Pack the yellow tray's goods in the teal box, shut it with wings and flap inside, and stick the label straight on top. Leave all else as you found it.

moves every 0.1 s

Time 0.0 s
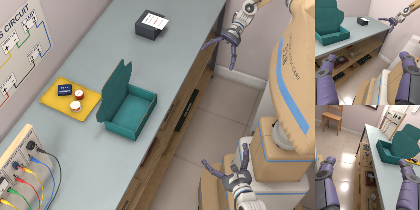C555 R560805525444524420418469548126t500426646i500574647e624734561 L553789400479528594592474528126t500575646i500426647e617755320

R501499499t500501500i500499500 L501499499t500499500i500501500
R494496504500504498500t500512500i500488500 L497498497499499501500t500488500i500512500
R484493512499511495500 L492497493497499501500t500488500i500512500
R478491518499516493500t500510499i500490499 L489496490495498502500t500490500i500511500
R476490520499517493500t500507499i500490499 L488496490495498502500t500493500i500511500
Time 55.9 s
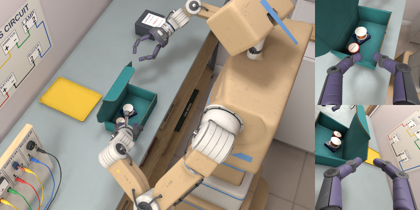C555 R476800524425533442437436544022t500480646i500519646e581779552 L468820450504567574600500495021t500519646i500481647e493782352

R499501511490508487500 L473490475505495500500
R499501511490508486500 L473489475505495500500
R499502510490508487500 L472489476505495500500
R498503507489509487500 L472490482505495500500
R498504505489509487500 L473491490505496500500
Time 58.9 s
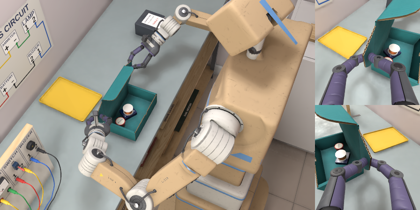C555 R468811518430550449442500581000t500493644i500509645e571781544 L439812454491550586600500510000t500508644i500493645e487779359

R513499490500515500500 L516499497500485500500
R517499486500518501500 L522499498501482500500
R514500484500519502500 L522499502501482501500
R510500481499519502500 L522500506502482501500
R508500479499518502500t500511495i500479489 L522500509503482501500
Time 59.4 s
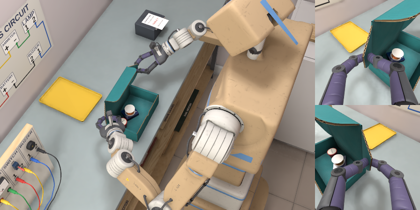C555 R475812513417549474470500595000t500495644i500509645e587793531 L447812453465549580592501540000t500506644i500492645e506790354

R506502478499518503500 L521501511503482501500
R505503477499517503500 L520503512503482501500
R506506479499514504500 L520506511504485502500
R507509481500512506500i500481491 L520509509505489504500
R508512485500508508500 L518512506505493505500
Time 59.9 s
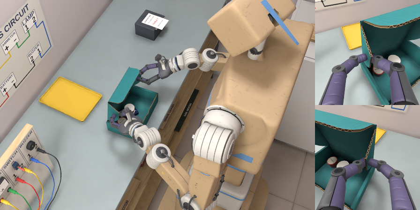C555 R478814504409542497497501600000t500493645i500508644e598800507 L456814457442542570577500564000t500508645i500493644e532799363

R509515487500504509500 L516515503506496506500
R509517489500501509500 L515517501507499507500
R509518491501500509500t500514492i500482492 L513519500506500506500
R508519493501499509500 L511520500506501506500
R507519494500498509500 L509521499507502506500
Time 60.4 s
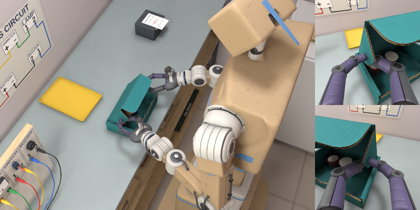C555 R483822500404526502502500600000t500493645i500509644e606799500 L462821456435526571574501567000t500508645i500493644e544798362

R507519497500498508500 L507520497506502505500
R507518499500498506500 L505519496504502503500t500487493i500518492
R504510499500498503500 L503513497502501501500
R501503498
hold
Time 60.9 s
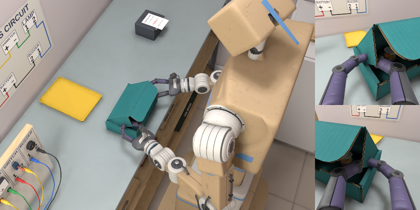C555 R485828500401517500500500600000t500493645i500508644e608799502 L464828454434517573575500567000t500509645i500494644e544798361

hold
L501501499t500492497i500508497
L501500499t500499500i500501500
L504500498500501500500t500502500i500498500
L508500497t500504499i500496500
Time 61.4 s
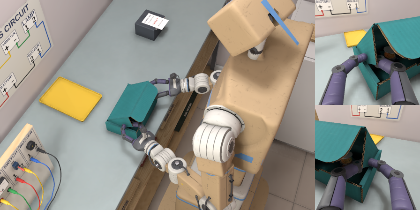C555 R485828500402517500500500600000t500493645i500508644e608799502 L465828454435517574575500566003t500511646i500492644e545797361

L517499494t500503499
L525498491i500498500e515494487
L528498488499501498500
L525498485498501495500
L511498476497501492500t500502501i500498501
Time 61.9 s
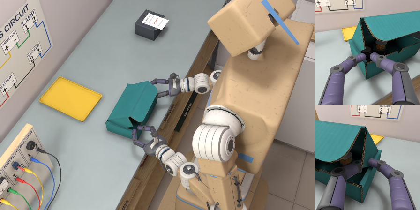C555 R485828500402517500500500600000t500493645i500508644e608799502 L477828447437523574576497565008t500514645i500489644e552794353

L496496468496502489500i500496502
L482485468495503488500t500497499i500502500
L474473477495503488500t500498500i500500501
L471462494495503487500t500495498i500506498
L473457512495503487500t500502501i500498501
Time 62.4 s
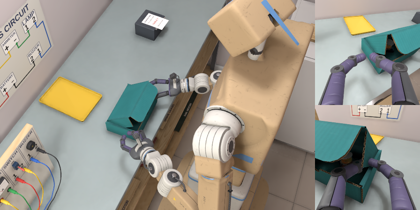C555 R485828500402517500500500600000t500493645i500508644e608799502 L465816437448543574577486562004t500511645i500490645e538789338

L476464530495502488500t500497499i500505498
L478476542494502488500t500503501i500497501
L484490549494502487500t500498499i500503499
Rt500514492i500483493 L491500553494502487500t500502501i500497502
L500507553495503487500t500501501e471503568
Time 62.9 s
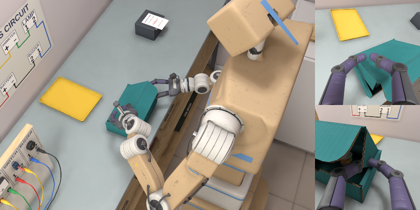C555 R485828499402517500500500600000t500493645i500508644e608799502 L457810461462560570575475562006t500512645i500490646e503790359

L507511549495503487500e493506571
L516512544495503488500e508506568
L522510537495502489500i500499500e515503558
L517506523497501493500e512500537
hold
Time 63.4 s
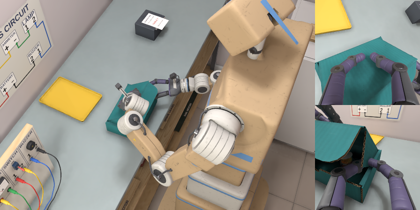C555 R485828500402517500500500600000t500493645i500508645e608799501 L464815480476571567572466561009t500513646i500488647e506793389

R501500500500500500500 L501500499499500499500
hold
hold
L504501498500499501500
Rt500512494i500488495 L506504496e512506495
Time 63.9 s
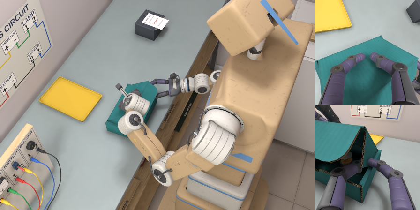C555 R485828500401517500500500600000t500493645i500508645e608799501 L465816479476571566571467562009t500513646i500488647e506793389

Rt500504498i500496498 L506504496501499500500e514506497
Rt500499500i500501500 L504503497e510504499
R503499499t500497500i500503500 Le505502500
R507499497t500496499i500505500
R517498492t500497500
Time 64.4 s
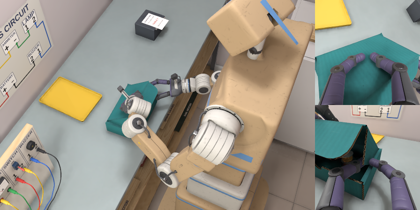C555 R487829499402518500500500600006t500489645i500512645e609799501 L466817478476571567571466562009t500513646i500488646e511795389

R528498488t500496500
R535497483500498497500t500496500i500502501e530491499
R536494478501496494500t500500501i500499502e532489501
R531486476501494491500i500499502 Lt500499500
R524477475502493489500t500501500i500499500
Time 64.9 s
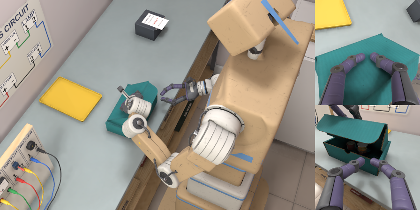C555 R503826489404526495494500600010t500487646i500513646e625794500 L466817478476571566571466562009t500513646i500488646e511795389

R509468476502493488500t500507497i500490496
R497464477502493488500t500501500i500499500
R487469480501493489500t500499501
R479476482501493489500
R471485481501494490500
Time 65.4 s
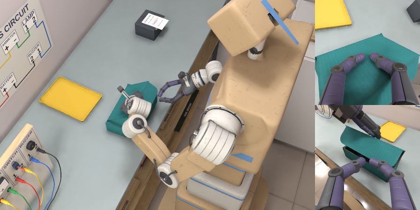C555 R499811477414548483481499598007t500488646i500511646e618796494 L466817478476571566571466562009t500513646i500488646e511795389

R468492479501495492500 Li500499501
R480496485
R494497494
Li500499500
hold
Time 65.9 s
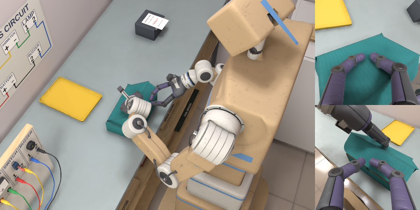C555 R492810472417553481477500597007t500488646i500511646e605798489 L466817478476571566571466562009t500513646i500487647e511795389

hold
R500499500
R498505501 L501499500499501501500
R495515502 L501499500499502501500e502500503
R494519503 L501499500500502501500e503501503
R494513503
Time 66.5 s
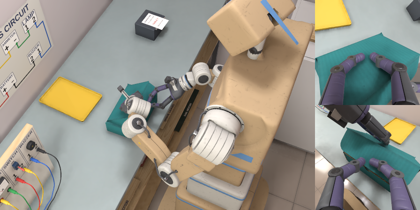C555 R489815473417552481477500597007t500488646i500511646e604798491 L466818478476571567572467561009t500513646i500487647e511795389

R495509502 L502499499i500501500
R496507501i500502501 L502499499500501501500e504501502
R497509501 L503501499500502502500e504501501
R498511501 L504502499499504502500
R499512500i500503501 L504503498499505503500
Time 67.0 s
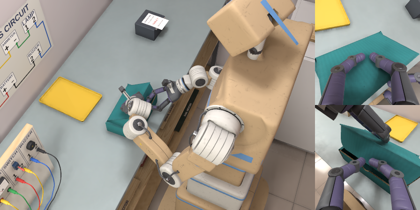C555 R487820474417552481477500597006t500488646i500510646e603799493 L467818478477571567575469558008t500512646i500488647e513795389

R500511500500500499500 L503504498500506504500
R501510499i500504502 L504504498500506504500
R502509499i500505502 L504504497500506504500
R503509499i500506502 L504505498499507504500
R503508499i500506502 L504505498499507504500t500501500
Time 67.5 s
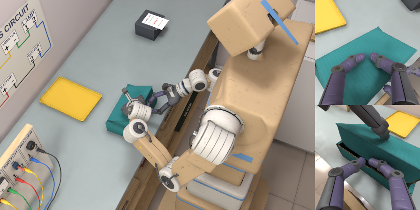C555 R488826474418553481477500597006t500488646i500510646e604799493 L468821477480569569583475550008t500512646i500488647e512796386

R503506499 L504505498499507504500
R502503499i500506502 L503504498499505504500
R502501499i500506502 L503503499500503502500t500501500
hold
Ri500505502 L502500499499501500500
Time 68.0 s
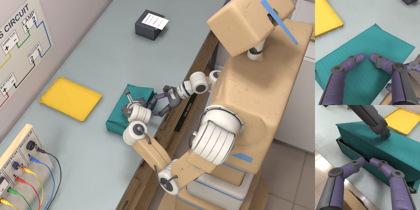C555 R489829473418553481477500597008t500488646i500512647e605799493 L469822477481568571587479544008t500512645i500488647e511796383

hold
hold
L501500499500500500500
hold
Lt500502501
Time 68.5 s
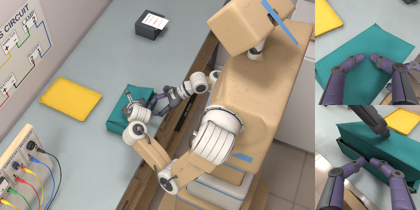C555 R489829473418553481477500597008t500488646i500512647e605799493 L469822477481569570588479543008t500513646i500488647e511796383

R504497500 L502502499499503502500
R512494501 L503506499499507505500
R518492503502499501500 L504509499499510508500
R518492508504499501500i500501500 L505509498499512509500
R515493515508499502500t500494500i500503499 L504508498499513510500
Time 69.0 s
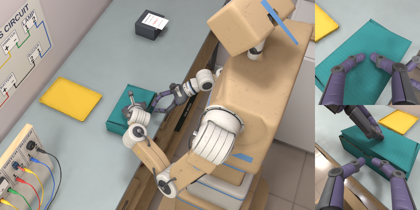C555 R495826476417553482477496597012t500487646i500516648e611798494 L470826476484567572595491529009t500513646i500488647e510796380

R511492522512498503500i500502498 L503508499499513510500
R509491526513497504500i500502499 L502507499499509507500
R508491528514497504500 L501506499499505504500
R509491528515497504500 L501504499
R509491528515497504500 L501503499i500499500
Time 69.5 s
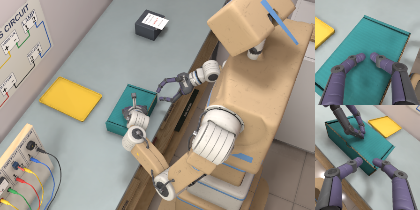C555 R500822490414551491472470591020t500482646i500518647e617797503 L471829476487567573598500518009t500513646i500488647e508795378

R509491528515497504500 L497499497499502500500
R508492528514497504500 L490493495499504500500
R508491528514497504500 L482488493500505501500t500499500
R508491527514498504500 L480485492500506501500
R509491527515498504500 L478483491500507501500
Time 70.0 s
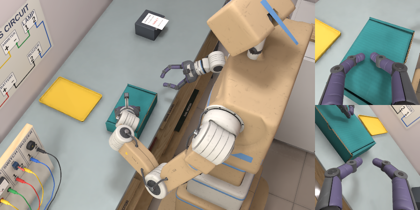C555 R504817506411546499471445578020t500482646i500518647e623794513 L463824473492567574600502510010t500513646i500487647e501792378

R509491527514497504500 L479484491500507500500
R509491528514497504500 L479483491500507500500
R508492527514497504500e509489522 L479484491500507501500
R506493521511498503500e507491517 L484487493500505501500
R504496510506499501500e503495508 L493493496
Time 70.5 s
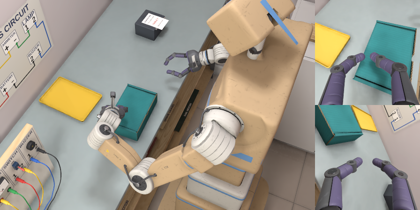C555 R508814519409541505471427562020t500482646i500518647e629788524 L453817470499567574600503499009t500513646i500487647e488783378

Re500499501 L499497498500501500500
hold
hold
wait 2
R500499499
hold
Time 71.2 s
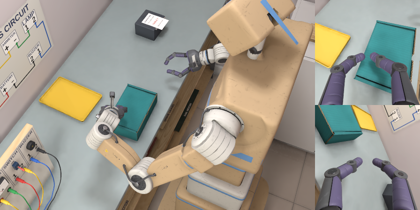C555 R508814519409541505471427561020t500482646i500518647e629788524 L453817469500567574600503498009t500513646i500487647e487783378

hold
hold
R506501520504500501500
R511503541507499502500
R513503549508498503500
R514503551509498503500
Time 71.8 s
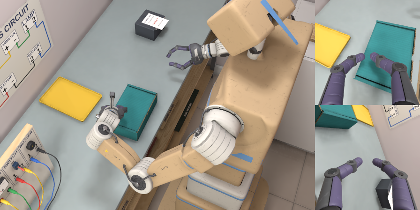C555 R512815534408538507472421554020t500482646i500518647e633781534 L453817469500567574600503498009t500513646i500487647e487783379

R513503548509498502500
R513503548508498502500
R513502550508499502500
R513502549509499502500
R513503549509498503500
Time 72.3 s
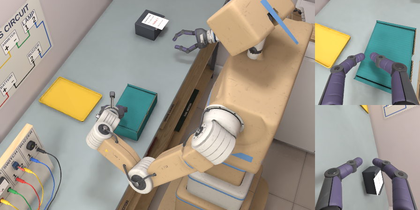C555 R518817558406534509473413542020t500482646i500518647e635770546 L453817469500567574600503498009t500513646i500487647e487783378

R512503548509498503500
R513502549509499502500
R512503548509499502500
R505506544509499502500
R496511539510499502500
